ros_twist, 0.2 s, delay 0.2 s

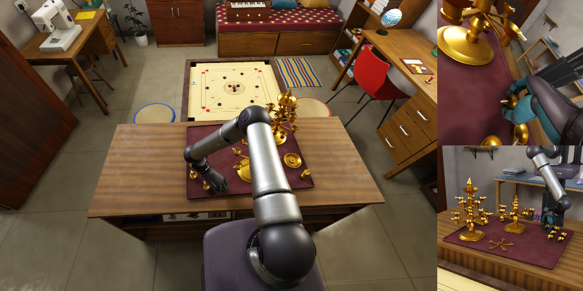R 413 107 802, -5 -5 -100, -63 -77 7, 26, tips 15 27 124, 24 69 125, 6 68 125, -10 40 66, -21 39 59. Base. Head -6 54. Camera 15 147 1710, 58 -6 -81, -10 -100 0

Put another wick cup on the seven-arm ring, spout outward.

twist: {linear: {x: -0.001, y: 0.001, z: -0.002}, angular: {x: 0.00, y: 0.00, z: 0.00}}
gripper: {position: 0.000}
thumb: {thumb_x: 0.005, thumb_y: 0.022, thumb_z: -0.002}
index: {index_x: -0.005, index_y: -0.011, index_z: 0.000}
middle: {middle_x: 0.000, middle_y: -0.014, middle_z: -0.001}
ring: {ring_x: 0.000, ring_y: 0.000, ring_z: -0.006}
little: {little_x: 0.001, little_y: 0.001, little_z: -0.008}
cmd_vel: {linear: {x: 0.000, y: 0.000}, angular: {z: 0.00}}
head: {pan: 0.00, tilt: 0.00}
